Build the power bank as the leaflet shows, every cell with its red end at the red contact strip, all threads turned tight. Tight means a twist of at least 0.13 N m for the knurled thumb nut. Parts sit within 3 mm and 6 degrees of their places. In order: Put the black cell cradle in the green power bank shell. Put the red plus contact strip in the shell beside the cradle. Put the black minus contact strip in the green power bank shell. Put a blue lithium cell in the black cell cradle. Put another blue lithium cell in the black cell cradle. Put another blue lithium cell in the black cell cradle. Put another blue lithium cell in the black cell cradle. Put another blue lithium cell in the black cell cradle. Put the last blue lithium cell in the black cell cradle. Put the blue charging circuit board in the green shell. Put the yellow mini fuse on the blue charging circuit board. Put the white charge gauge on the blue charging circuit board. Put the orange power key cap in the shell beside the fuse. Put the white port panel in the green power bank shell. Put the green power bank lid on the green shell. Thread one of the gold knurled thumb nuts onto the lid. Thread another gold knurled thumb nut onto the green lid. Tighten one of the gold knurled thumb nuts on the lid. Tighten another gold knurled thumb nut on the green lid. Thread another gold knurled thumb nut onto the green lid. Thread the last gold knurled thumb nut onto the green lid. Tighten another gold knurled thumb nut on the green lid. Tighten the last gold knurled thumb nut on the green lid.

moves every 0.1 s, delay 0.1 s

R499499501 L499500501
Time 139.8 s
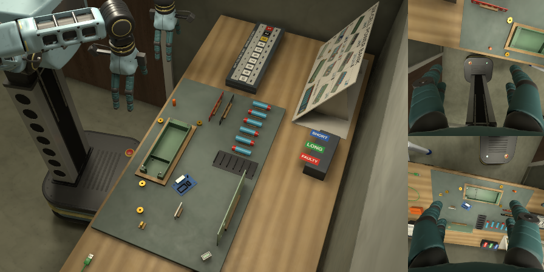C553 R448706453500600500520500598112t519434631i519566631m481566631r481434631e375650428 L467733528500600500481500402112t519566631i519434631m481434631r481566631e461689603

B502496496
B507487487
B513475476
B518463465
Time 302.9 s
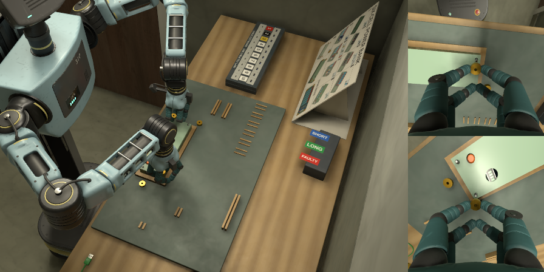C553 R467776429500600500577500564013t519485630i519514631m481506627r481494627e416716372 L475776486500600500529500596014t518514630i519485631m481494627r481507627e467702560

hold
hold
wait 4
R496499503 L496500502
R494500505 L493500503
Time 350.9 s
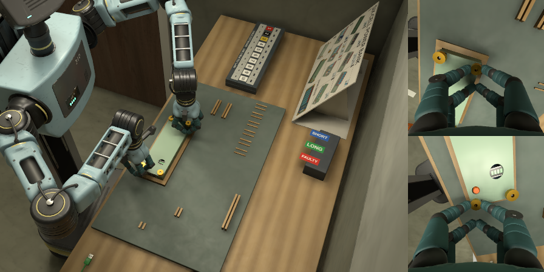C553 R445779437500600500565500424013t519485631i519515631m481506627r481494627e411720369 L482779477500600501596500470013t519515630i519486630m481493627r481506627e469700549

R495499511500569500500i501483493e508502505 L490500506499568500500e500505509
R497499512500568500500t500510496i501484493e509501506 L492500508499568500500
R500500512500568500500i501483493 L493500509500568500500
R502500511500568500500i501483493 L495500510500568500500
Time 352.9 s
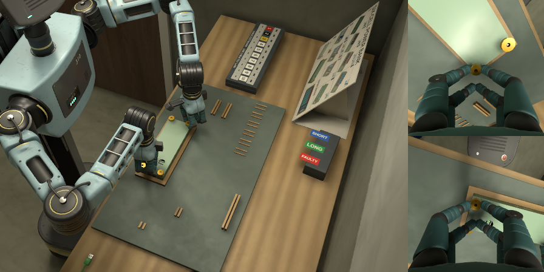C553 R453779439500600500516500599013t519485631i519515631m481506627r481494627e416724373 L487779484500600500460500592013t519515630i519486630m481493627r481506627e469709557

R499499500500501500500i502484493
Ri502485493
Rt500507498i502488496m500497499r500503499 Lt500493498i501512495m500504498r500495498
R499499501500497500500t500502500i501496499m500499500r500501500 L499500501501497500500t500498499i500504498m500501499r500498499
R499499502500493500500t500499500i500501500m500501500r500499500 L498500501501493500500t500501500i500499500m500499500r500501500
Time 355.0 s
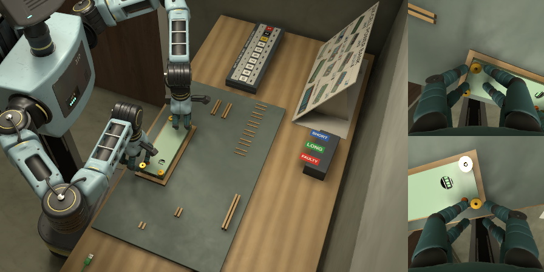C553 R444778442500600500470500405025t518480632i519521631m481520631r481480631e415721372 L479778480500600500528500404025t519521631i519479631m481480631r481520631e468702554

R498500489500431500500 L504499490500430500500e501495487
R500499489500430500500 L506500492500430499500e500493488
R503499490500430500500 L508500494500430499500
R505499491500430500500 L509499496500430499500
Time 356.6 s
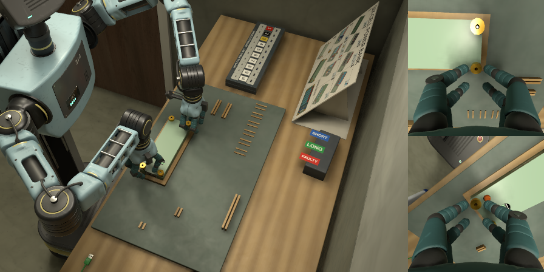C553 R451778436500600500583500556025t518480632i519521631m481520631r481480631e413720370 L487779480500600501537500593025t519520631i519480631m481480631r481520631e467694548

R499500500499501500500
Ri500495500 L499500500499501499500t500495500i500506500m500505500r500495500
Rt500504498i500494498m500494498r500505498 Lt500494500i500505500m500505500r500495500
R500500500500501500500t500501499i500498500m500499500r500501500 Lt500496498i500506497m500505498r500495498
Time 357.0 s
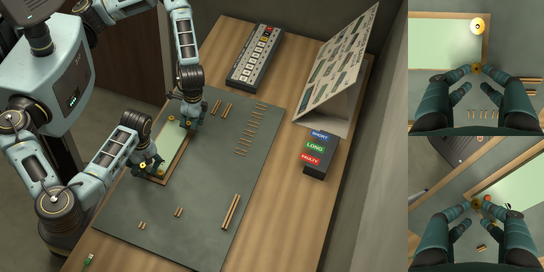C553 R451778436500600500583500556015t518485631i519516631m481514631r481486630e413719370 L487779480501600500538500593015t519516632i519485632m481486631r481514631e467694548

R500500500500502500500 L499500500500502500500t500492497i500512495m500510496r500490496
R499500500500504500500i500498500 L499500500500503500500t500488495i500518492m500515493r500485493
R498500500500509500500 L498500499500509500500i500518492
R496500499500518500500t500502500i500497499 L497499498500519500500t500487495i500519492m500509496r500491496
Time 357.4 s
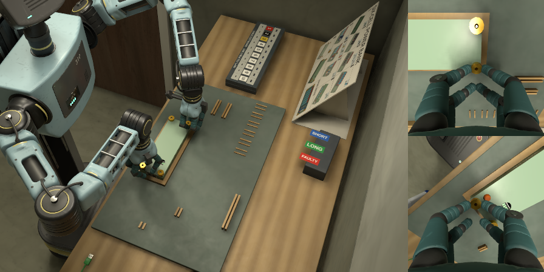C553 R451779436500600500587500549016t518484631i519516631m481515631r481485631e413720370 L487779480501600500544500590013t519515631i519486631m481494628r481506628e467694548

R493500498500537500500 L495499496500538500500
R490500498500555500500 L493500494500555500500
R489500500500566500500t500503499i500497499 L491500494500566500500
R488500502500570500500 L489500495500570501500
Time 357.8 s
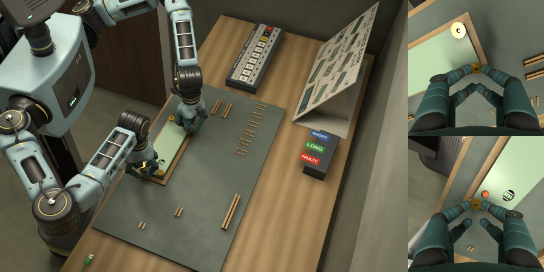C553 R448779435500600500600500495016t518484631i519516631m481515631r481485631e411721369 L485779478501600500585500552013t519515631i519486631m481494628r481506628e468697548

R489500505499571500500i500496499e500499499 L488499498500571501500
R490500506499572500500 L488499500500571500500
R492500509500571500500 L488499503500571500500e501505505
R493500510500571500500t501503499i500496499 L489500505500572500500e501506506
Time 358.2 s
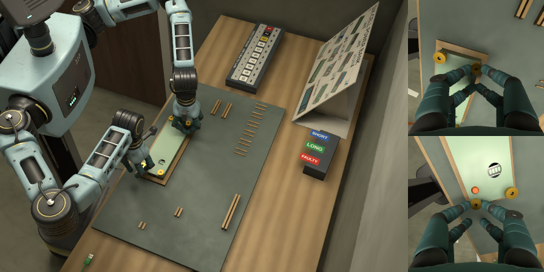C553 R445779437500600500560500420015t518484631i519516631m481515631r481485631e411721369 L481779477500600500594500467013t519515631i519486631m481494628r481506628e469700549

R496500511500571500500 L490499507500572500500e500505508
R498500511500571500500i500495499 L492499509500571500500e500505510
R501500511500572500500 L494499510500571501500e500506510
R503500511500572500500 L497499511500571501500e500507510
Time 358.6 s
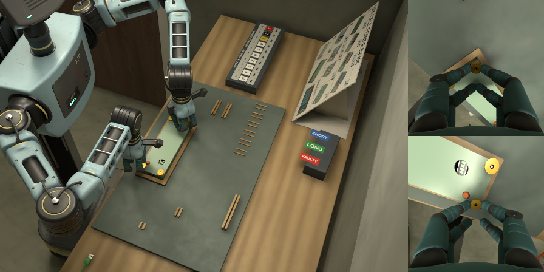C553 R444779442499600500465500406015t519484631i519516632m481515631r481485631e414721371 L478779481499600500523500403013t519514631i519485631m481494628r481506628e469702553

R505500510500571500500i500495498 L499499511500572500500e499506511
R507500509500571500500t500504499 L501499511500572500500e499506511
R508500506500571500500 L504499510500572500500e499506510
R509500504500571500500 L506499509500571500500e499506509
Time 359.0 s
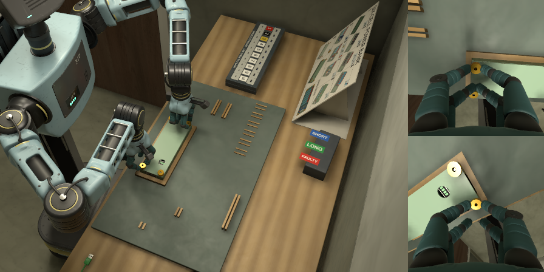C553 R447779445500600501405500468015t519485631i519516631m481515631r481485631e417722373 L479779485500600501439500421013t519514631i519485631m481494628r481506628e468704557

R510500501500571500500i500494498 L508499507500571500500e500507506
R510500499500571500500 L509499505500571500500e500505504
R509500497500571500500t499504499i500494498 L510499502500572500500
R508500494500571500500 L511499500500572500500
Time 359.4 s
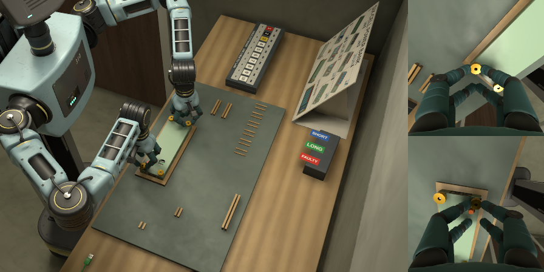C553 R450779444500600501410500543015t519485631i519516631m481515631r481485631e419723375 L482779486500600501401500487013t519514631i519485631m481494628r481506628e468706559

R507499492500571500500i500494498 L510499497500572500500
R505499491500571500500 L509499495500571500500
R503500490500571500500e495499496 L508499493500571500500e503504492
R501500490500567500500i500493498 L506499491500567500500e503503490
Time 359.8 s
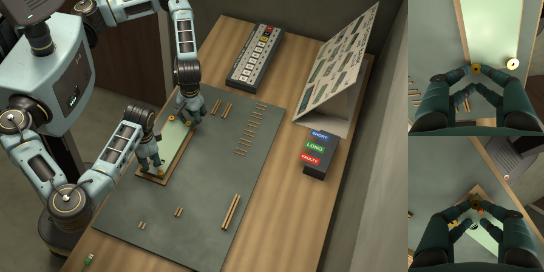C553 R453779441500600500487500599015t518485631i519515631m481515631r481485631e417724373 L487779485501600500435500576013t519514631i519485631m481494628r481506628e469708558

R500499493500547500500t501505499 L504499493500547500500e502501493
R499499496 L501499496500524500500
R499500499500507500500t501505498
R499500500
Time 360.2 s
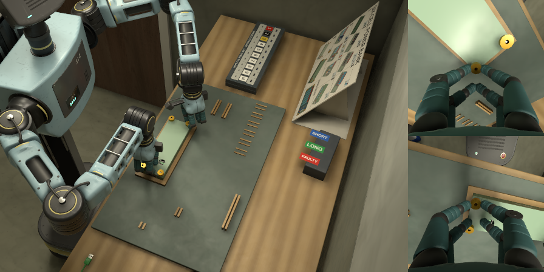C553 R453779439500600500517500598014t519485632i519515631m481515631r481485631e416723372 L487779484501600500462500592013t519514631i519485631m481494628r481506628e469709556

hold
Rt500499498i500499498m500506500r500494500 L499499500500499500500t500491497i500515493m500506497r500494497
R499500501500497500500t500498499i500500498 L499499500500497500500t500497499i500505498m500502499r500498499
R499499501500493500500t500497499i500501498 L498499501500493501500t500501500i500499500m500499500r500501500
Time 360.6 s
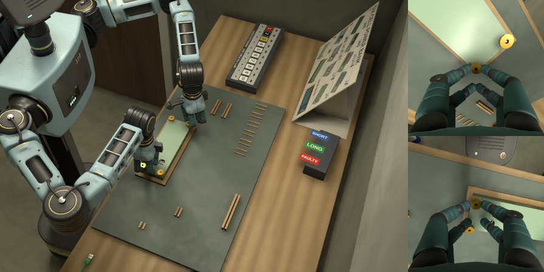C553 R453779439500600500517500599017t519483630i519516631m481518631r481481631e416723372 L487779484501600500461500592014t519515631i519485631m481494628r481506628e469709556

R499498503500484500500i500501499r500498500 L497498502500484500500t500503500i500497500m500497500r500503500
R499497505500473500500t500497501i500502500 L496498504500473500500t500504500i500495500m500495500r500505500
R498497507500458500500i500503501 L494498506500456500500t500505500i500494500m500491502r500509502
R497498509500445500500i500503501 L493498507499442500500t500503500i500496500m500490503r500510503
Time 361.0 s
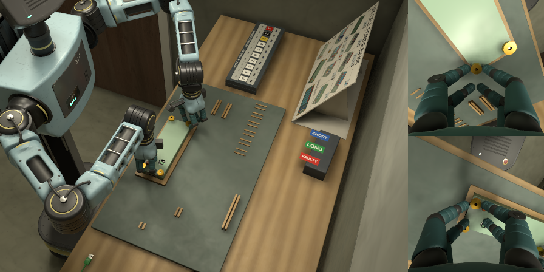C553 R453778441500600500486500599022t519480631i519518630m481521631r481479631e417723373 L486779485500600501435500576023t519520631i519481631m481489628r481511628e469708558

R495498510500437500500 L491498507499433500500t500501500i500499500e497494506
R493499509500434499500i500502501 L489499505500430500500m500494502r500505502e498493502
R491499508500434499500 L488499502500429500500r500503501e498492501
R490499506500434500500 L488499499500429500500
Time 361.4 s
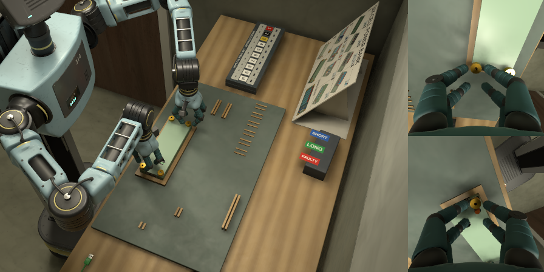C553 R451778444500600500414500551025t519479631i519521631m481521631r481479631e419723375 L483778486500600500401500490025t519521631i519479631m481480631r481519631e468706559

R489500504500434500500e500497500 L488500497500429500500m500499500
R489500501500434500500e498495498 L490500495500429500500r500501500
R489500499500434500500 L491500493500429500500
R489499497500433500500 L492499491500430500500
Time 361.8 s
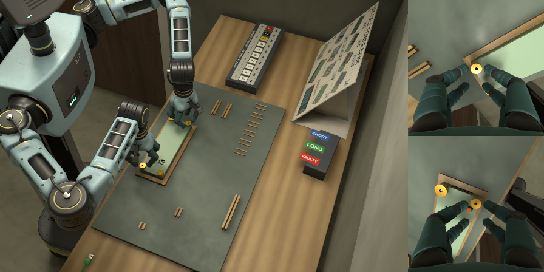C553 R447778445500600500402500481025t519479631i519521631m481521631r481479631e418722374 L480778485500600500436500423025t519521631i519479631m481480631r481520631e468704558

R490499495500433500500 L495499490500430500500e502494487
R491499493500434500500 L497499489500429499500e502493486
R493500492500434500500 L500500489500429499500e501491487
R494500491500434500500 L502500490500429499500
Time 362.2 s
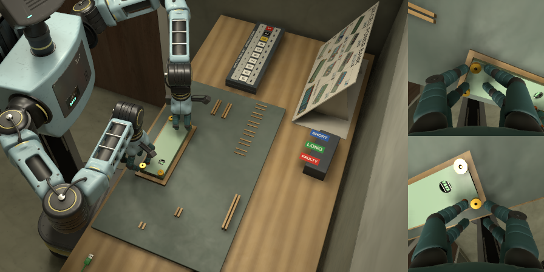C553 R444778442500600500448500415025t519479631i519521631m481521631r481479631e415721372 L479778481500600500518500402025t519521631i519479631m481480631r481520631e469702554

R497500490500434500500 L504499491500430500500
R499499490500434500500 L506499492500430500500
R501499490500433500500 L508499494500429500500
R502499491500433500500 L509499496500429499500e499493490
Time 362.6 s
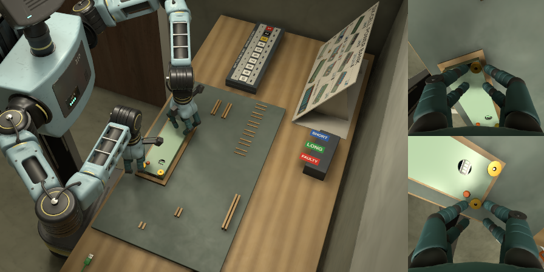C553 R444778439500600500527500404025t519479631i519521631m481521631r481479631e412721370 L481778478500600500587500452025t519521631i519479631m481480631r481520631e469700550

R504500492500433500500 L510499498500429499500e498491492
R506500493500434500500 L510500500500429499500e498491494
R508500495500434500500 L510499503500430499500e498493497
R510499497500434500500 L510500506499430500500e498493499
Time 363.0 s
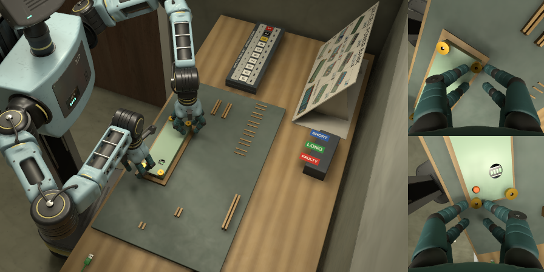C553 R446778436500600500589500455025t519479631i519521631m481521631r481479631e411721369 L485778477500600500593500537025t519521631i519479631m481480631r481520631e468697547

R510499499500433500500 L508501508499430500500
R510499501500433500500 L506502509500433500500
R509501503500433500500e507496504 L503502507500454500500
R508501505500438500500 L501500504500477500500
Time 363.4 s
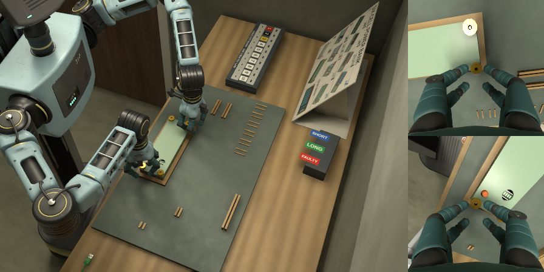C553 R450778436500600500593500536025t519479631i519521631m481521631r481479631e412720370 L487779480500600500539500592025t519521631i519479631m481480631r481520631e467694548

R505501504500457499500
hold
R500500501500493500500
L499500500
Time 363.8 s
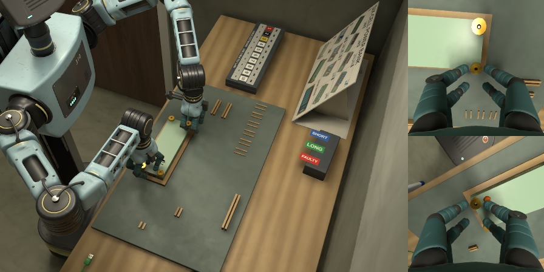C553 R452778437500600500573500568025t519479631i519521631m481521631r481479631e414720371 L487779480500600500534500594025t519521631i519479631m481480631r481520631e467694548

R499499500500500500500
hold
hold
R499500501500501500500t500505500i500495500m500495500r500505500 L499499500500500499500t500494500i500506500m500505500r500495500
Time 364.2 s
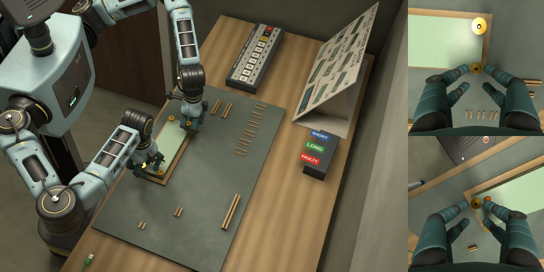C553 R452778437500600500573500568025t519480631i519521631m481521631r481480631e413720370 L487779480500600500534500594025t519521631i519480631m481480631r481520631e467694548

L499499500500501499500
R499500501500501500500t500501500i500498500m500499500r500501500 Lt500494500i500506500m500505500r500495500
R499499500500501500500t500504499i500493498m500493498r500507498 Lt500499500i500503500
R499499500500502499500t500509497i500487495m500487495r500513495 L499500501500502500500t500495498i500508497m500506498r500494498
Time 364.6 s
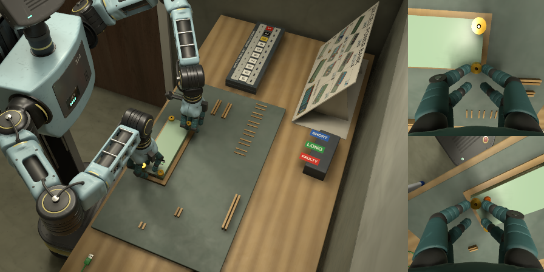C553 R451778437500600500574500568017t519483631i519516631m481517631r481484631e414720371 L488779480501600500535500594016t519516632i519484632m481485631r481515631e467694548

R499499500500503499500t500513495i500482492m500482492r500518492 L499500500500503500500t500490496i500514494m500512495r500488495
R498500499500509500500t500510496i500484493m500487494r500513494 L498500499500509500500t500487494i500519491m500516492r500484492
R497501499500519500500t500507498i500488496m500496499r500504499 L497499498500519500500t500488495i500518492m500512494r500488494
R494502498500536500500t500502500i500498500m500501501r500499501 L495499496500538500500t500487495i500519492m500509496r500491496
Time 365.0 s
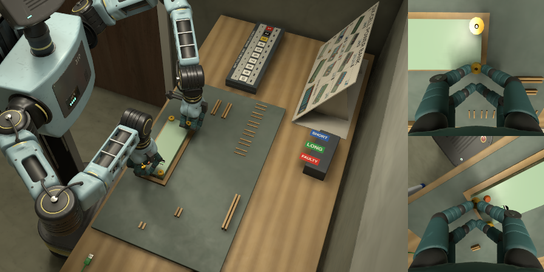C553 R451778436500600500581500559002t519490628i519509628m481506627r481494627e413720370 L487779480501600500545500589013t519515631i519486631m481494627r481506627e467695548

R491503497500553500500i500497500m500499501r500500501 L493499494500555500500m500508497
R488503498500563500500t500500501i500499500m500501501r500499501 L491499494500567500500
R488503500500567500500t500498501i500501501m500502501r500498501 L489499495500571500500e503508498
R488503502499568500500t500497501i500502501m500504501r500497501 L489499497500572500500e502506501
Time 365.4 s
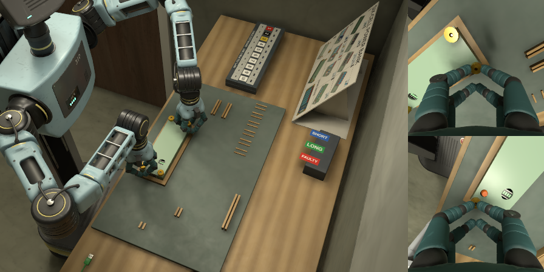C553 R448778435501600501600500493002t519491629i519509629m481508629r481492629e411721369 L485779477500600500594500535013t519514631i519485631m481494628r481506628e468698548

R489503505499568500500i500503501m500504501r500496501 L488499500500571500500e502507502
R490503507500568501500t500496502i500504502m500504502 L489499503500571500500e501506506
R491503509500568501500m500503501r500497501 L489499505500572500500
R493503510500568501500i500505502r500497501e507502505 L491499507500572500500
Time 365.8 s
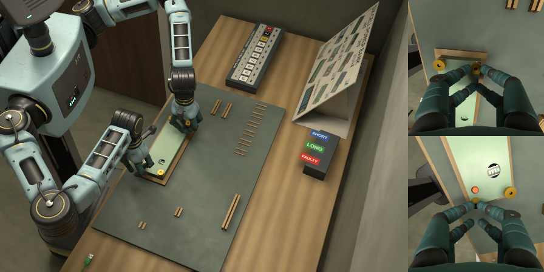C553 R445778437500600500561500421002t518490629i519509629m481512630r481489630e411721369 L481779478500600499586499449013t519514631i519485631m481494628r481506628e469700550

R495503511499568501500t500495502m500502500e510501507 L492500510500572500500
R497503512500568500500e509501506 L494499511500572500500
R499503512500568500500e510502507 L497499512500572500500
R502503511500568501500i500505502 L499499512501572500500
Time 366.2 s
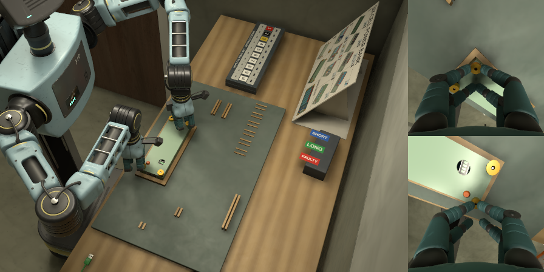C553 R444778441501600500482500402003t518490629i519510629m481514630r481487630e414721371 L478779481500600499513499401013t519514631i519485631m481494628r481506628e469702554

R504503510500568501500 L502499511501572500500
R506503509500569501500 L505499510500572500500
R507503508500569500500t500496502i500504502 L507499509500572501500e499504508
R509503505501568500500m500499500 L508499507500571501500
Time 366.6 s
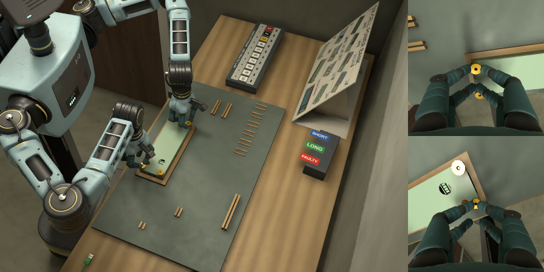C553 R446778444500600499414500449004t518490629i519510629m481514630r481486630e417722374 L480779485500600500431500428013t519514631i519485631m481494628r481506628e468705558

R510503503501568500500i500503502r500501500 L510499505500571500500
R510504501501568501500 L511499503500572500500
R510504499501568501500e502503502 L511499500500572500500
R509504496501568500500i500504502r500500501e500502501 L511499497500572500500
